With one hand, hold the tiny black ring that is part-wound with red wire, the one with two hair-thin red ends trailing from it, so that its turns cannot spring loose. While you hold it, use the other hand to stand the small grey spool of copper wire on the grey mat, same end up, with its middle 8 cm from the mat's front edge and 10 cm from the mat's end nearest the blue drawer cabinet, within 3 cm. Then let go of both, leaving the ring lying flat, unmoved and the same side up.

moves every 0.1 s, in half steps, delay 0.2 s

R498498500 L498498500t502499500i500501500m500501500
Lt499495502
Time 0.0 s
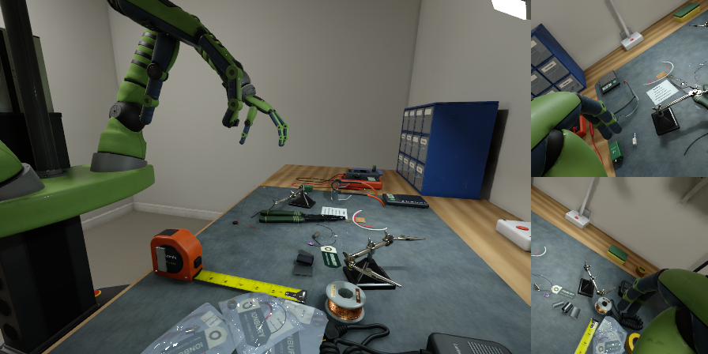C513 R472499342500600500596500471118t515472641i523610644m506610644e360403346 L496517456500600500404500529118t515527641i523390644m506390644e407406508

Lt495496501i500501500
Lt492496501
Lt494496501
Lt497496501
Lt500496501
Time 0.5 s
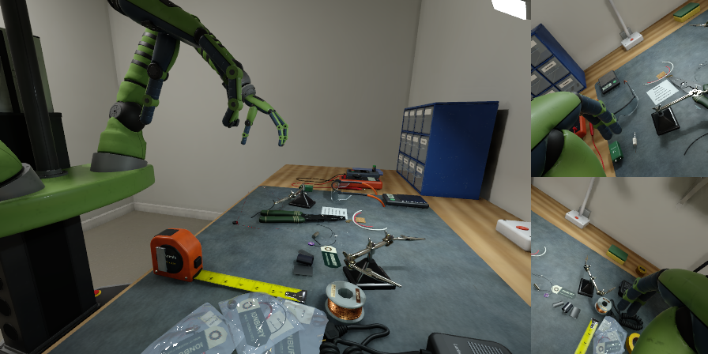C513 R472498342500600500596500471118t515472641i523610644m506610644e360403346 L496517456500600500404500529117t509522642i523391644m506390644e407406508

Lt501497501
Lt501497501
Lt500497501
Lt500497501
Lt500497501
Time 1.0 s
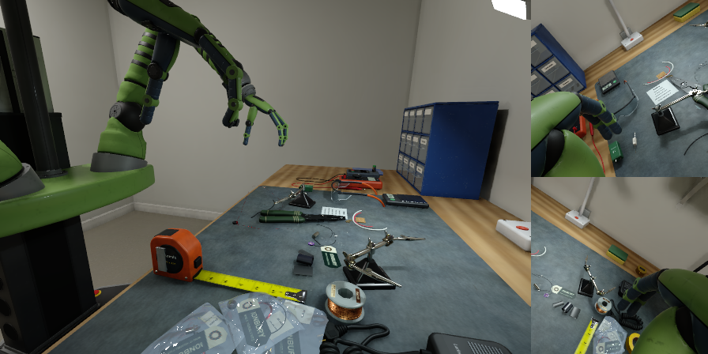C513 R472498342500600500596500471118t515472641i523610644m506610644e360403346 L496517456500600500404500529110t509515645i523391644m506390644e407406508

Lt500497501
Lt500497501
Lt501497500
Lt501496500
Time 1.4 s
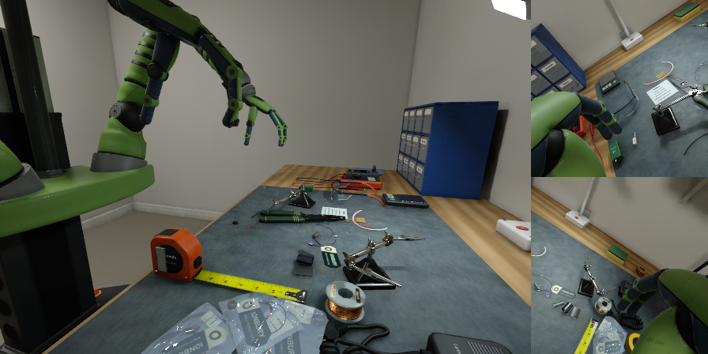C513 R472498342500600500596500471118t515472641i523610644m506610644e360403346 L496517456500600500404500529107t509512646i523391644m506390644e407406508

Lt501497501
Lt500497501
L496496501t500497501
Lt500497501
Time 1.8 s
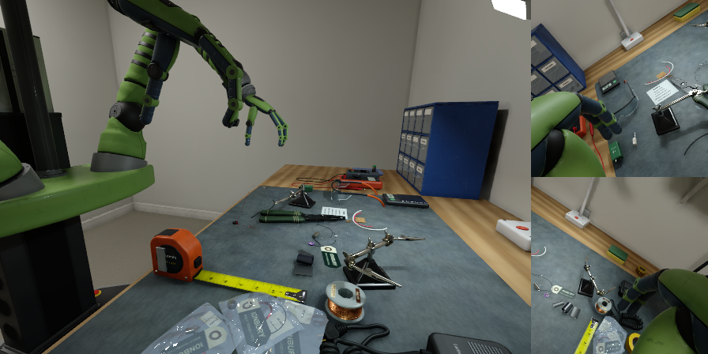C513 R472498342500600500596500471118t515472641i523610644m506610644e360403346 L496517456500600500404500529102t510508647i523391644m506390644e407406508

Lt500497501
Lt501497500
Lt501496500
Lt501497500
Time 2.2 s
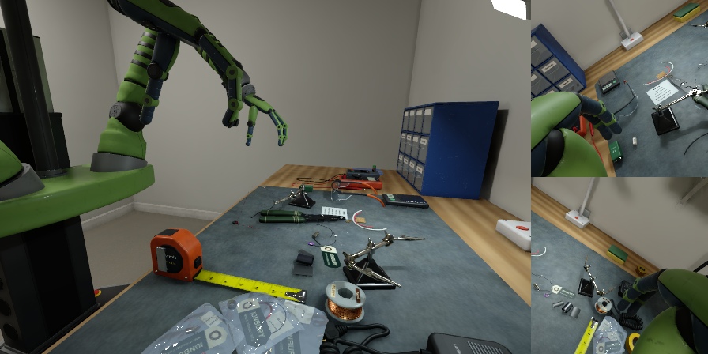C513 R472498342500600500596500471118t515472641i523610644m506610644e360403346 L496517456500600500404500529098t510504648i523391644m506390644e407406508

Lt500497501
Lt500497501
Ri498500500m499490500 Lt500497501
Ri496500500m498456490 Lt500497500
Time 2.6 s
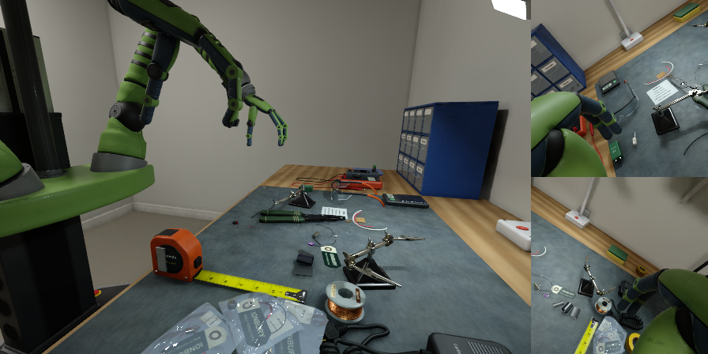C513 R472498342500600500596500471118t515472641i523610644m506610644e360403346 L496517456500600500404500529094t511499648i523391644m506390644e407406508

Ri494500500m499434465 Lt500497500
Ri494500500m501443449 Lt501497500
Rm501472458 Lt501497501
Lt501497501
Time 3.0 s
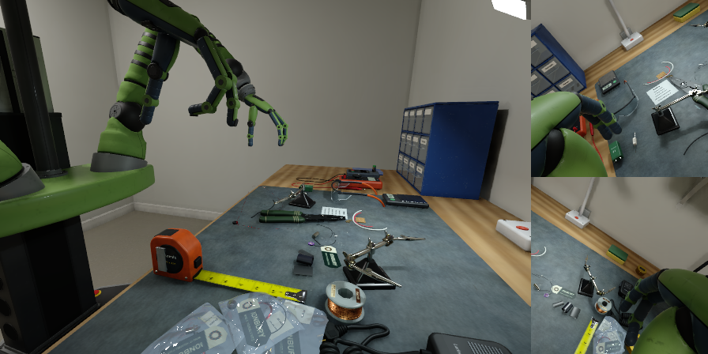C513 R472498342500600500596500471089t515472641i517610644m505542608e360403346 L496517456500600500404500529090t511496649i523391644m506390644e407406508

Rm501498491 Lt500497500
Rm501499492 Lt500496500
R498500502t500504501i500497500 L499500494t500496500
R500510512502498500500t500509502i500491500m500500497 L503500477500504500500t501497501
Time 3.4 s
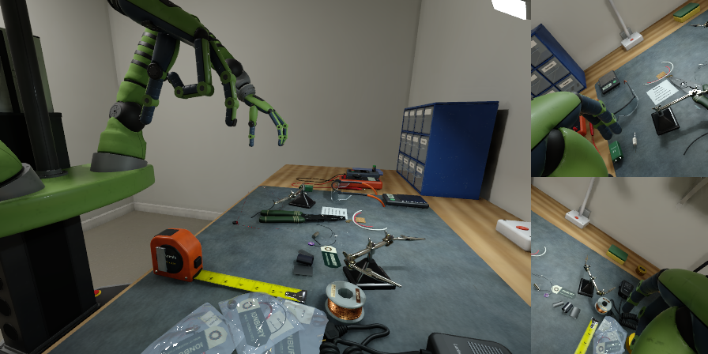C513 R472498342500600500596500471085t515472641i515610644m507534584e360403346 L496517456500600500404500529086t512492649i523391644m506390644e407406508

R501522524506496497500t500512502i500488500 L509502452500508498500t501497501
R503536538508494497500t500510503i500488500 L517502423500512498500t501497500
R505546548510492497500t500511501i500488500 L522500400500516498500t500496500
R505556560512490498500t500509500i500488500 L525500381498518498500t500496500
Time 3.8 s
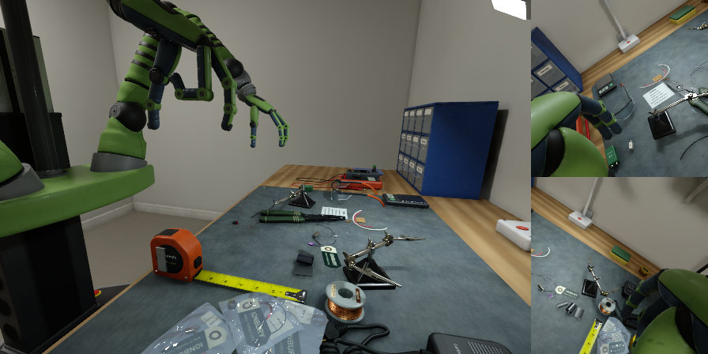C513 R473501345501600502596500472066t515485644i515597644m507533581e362403347 L498517450500600500405500532082t513487650i523391644m506391644e410407506

R506564568514488498500t500505499i500488500 L526500371498520498500
R508568572516486498500t500504500i500488500 L527500367498522498500t501497500
R509572576518486495500t500501497i500488500 L527500363500522498500t501497500
R509572576518486495500t500507499i500488500 L527502363498522498500t501497500
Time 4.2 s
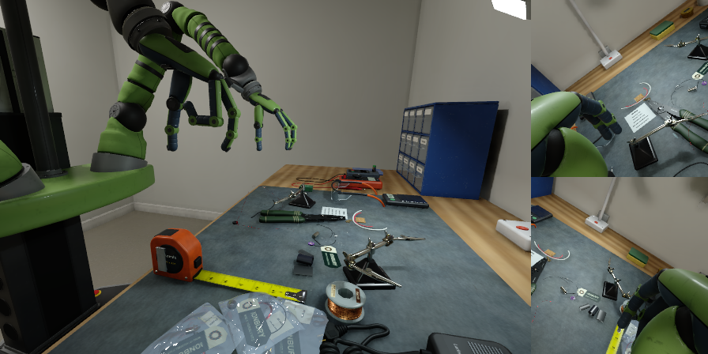C513 R474511355501600509598501478052t515491645i515581644m507533581e368404349 L502518430501600499409501542077t513483650i523391644m506391644e420410498

R507572576518488495500t500508501i500488500 L525504363498522498500t500496500e565538430
R507572576516486496500t500511502i500488500 L525508363497522496500
R509572574516488498500t500512502i500488500 L523510361497522496500t500496500
R508568572516488498500t499512501i500488500 L521514362497522496500
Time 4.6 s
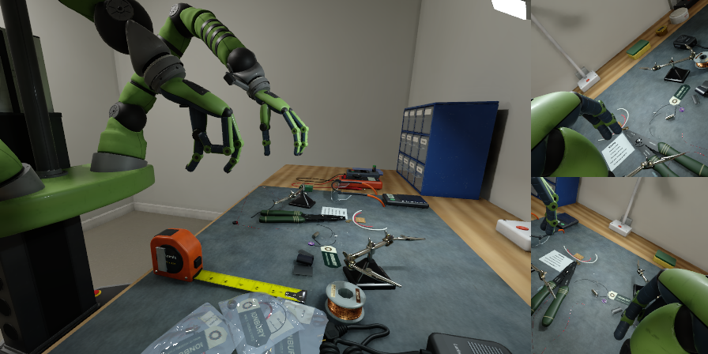C513 R476524369502598519599500487032t516502645i515563644m507534581e376407350 L507519406501600499416502554073t514479650i523391644m506391644e431416488

R508562568516488498500t499511501 L519516364498522498500t501497499
R507556560514490496500t499512501i500494500 L517518362498522498500t501497499
R505548552512490496500t499512501i500496500 L515520365498522498500t501497498
R504540544510492497500t499512500 L515524363498522498500t501497498e553574416
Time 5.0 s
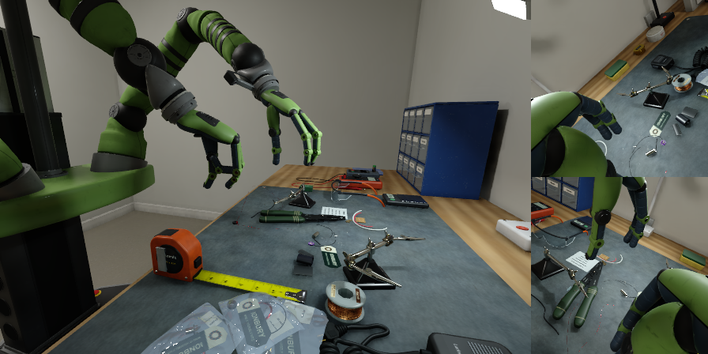C513 R478534379502597526600500492017t516512647i515553644m506535580e386412351 L511521386502600498422502563070t514476649i523391644m506391644e442425476

R503530534t499511500 L513528365497522496500t500498498
Rt499511499 L511530363497522496500
R500508512502498500500t498500500i500498499 L509532365497522496500t500499499
Rt499506500i501491496m500499498 L507532368498522498500
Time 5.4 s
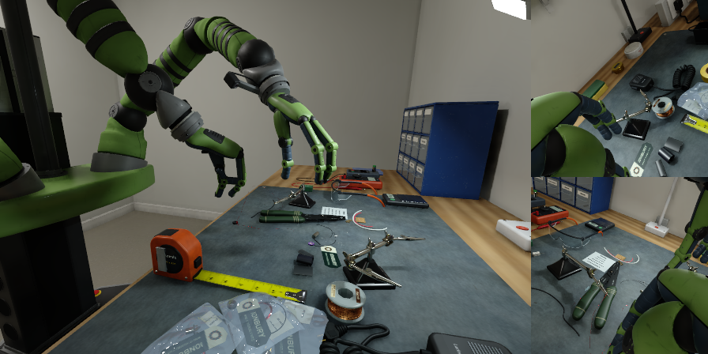C513 R478539385502595530600499496003t517525647i515551644m506535581e391415352 L513525364502600497431503572067t515473647i523391644m506391644e450438463

Rt499503500i500501500m500499500 L508532374498520498500
L508530386498518498500
Rt498503499i499505502 L508526398498516498500e504592413
L504522417498514498500
